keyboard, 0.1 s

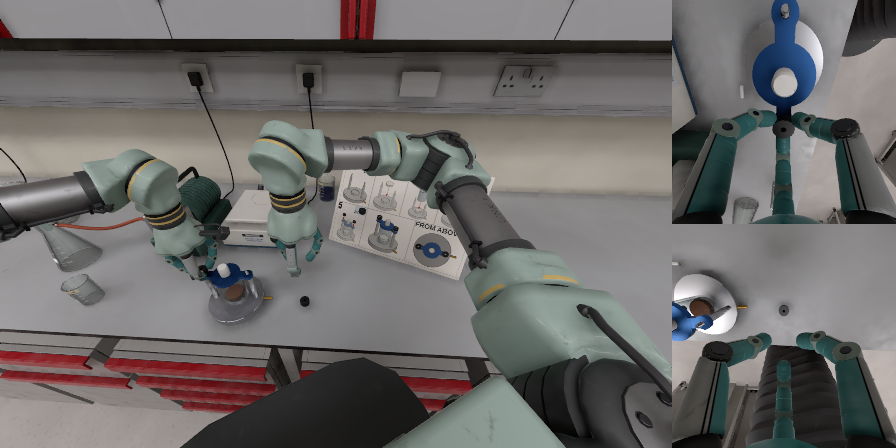R -81 373 319, 0 100 0, 87 0 -49, 34, tips 0 -25 147, 22 12 147, -22 12 147. L -314 419 329, 0 100 0, 52 0 -85, 21, tips 0 18 145, 17 -9 146, -14 -10 145. Base. Head -24 40. Camera 552, 0 65 76, 100 0 0

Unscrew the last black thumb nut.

L> w1 q13 x15 thumb 0 -1 0 index -2 1 -1 middle 1 2 0
